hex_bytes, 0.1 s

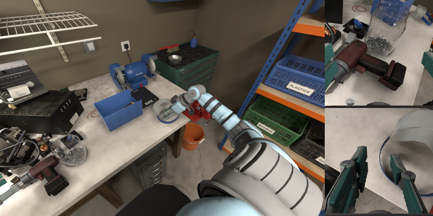R 20 529 512, -56 80 21, 36 0 93, 35. L -519 495 156, 38 29 88, 91 -30 -30, 120. Camera 629, 0 69 73, 100 0 0

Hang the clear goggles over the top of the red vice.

7FF800800800800800B53800800801800800800000
